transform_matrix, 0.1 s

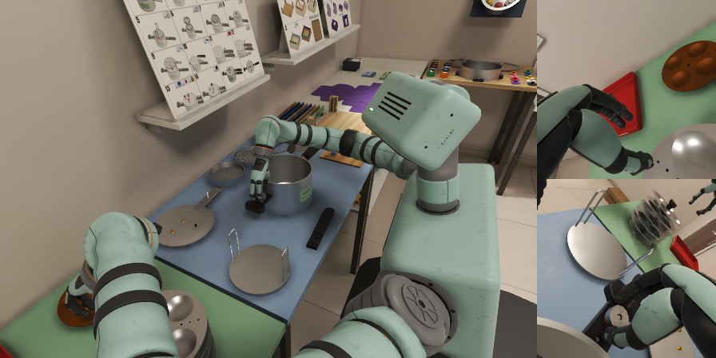R 531 -124 113, -1 1 -100, -6 100 1, 29, tips 12 17 105, 21 58 106, 5 58 105. L 539 388 216, 0 0 -100, -91 -42 0, 44, tips 12 -11 105, 17 -67 105, 3 -68 105. Base. Camera 115 512 685, 43 -71 -56, -87 -49 -5
right matrix: -0.998 -0.061 -0.009 0.531 -0.061 0.998 0.006 -0.124 0.008 0.006 -1.000 0.113; gripper: 0.029; thumb: 0.012 0.017 0.105; index: 0.021 0.058 0.106; middle: 0.005 0.058 0.105
left matrix: 0.422 -0.907 0.004 0.539 -0.907 -0.422 0.002 0.388 -0.001 -0.004 -1.000 0.216; gripper: 0.044; thumb: 0.012 -0.011 0.105; index: 0.017 -0.067 0.105; middle: 0.003 -0.068 0.105
base: 0.000 0.000 0.000

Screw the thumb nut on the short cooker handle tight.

right matrix: -0.985 -0.174 -0.010 0.531 -0.174 0.985 0.004 -0.125 0.009 0.006 -1.000 0.114; gripper: 0.032; thumb: 0.013 0.015 0.105; index: 0.020 0.064 0.106; middle: 0.005 0.063 0.105
left matrix: 0.422 -0.907 0.004 0.539 -0.907 -0.422 0.003 0.388 -0.001 -0.004 -1.000 0.216
